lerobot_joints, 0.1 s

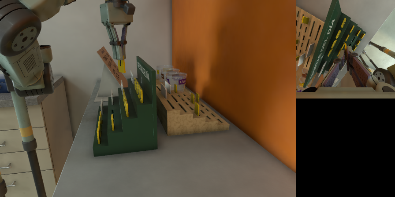R joints 80 114 -47 118 -47 111 117, 515 -57 290, 2 0 -100, -88 -48 -1, 4. Torso joints 618. Base. Camera 504 -763 359, 13 95 -30, 99 -14 -4
{"j1.pos": 80.1, "j2.pos": 113.5, "j3.pos": -47.2, "j4.pos": 117.9, "j5.pos": -47.2, "j6.pos": 111.0, "j7.pos": 116.5, "grip.pos": 3, "t1.pos": 617.5, "forward.pos": 0.0, "left.pos": 0.0, "turn_left.pos": 0.0}

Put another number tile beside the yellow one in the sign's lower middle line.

{"j1.pos": 88.4, "j2.pos": 112.1, "j3.pos": -48.8, "j4.pos": 126.1, "j5.pos": -46.7, "j6.pos": 106.2, "j7.pos": 129.4, "grip.pos": 0, "t1.pos": 616.6, "forward.pos": 0.0, "left.pos": 0.1, "turn_left.pos": 0.0}
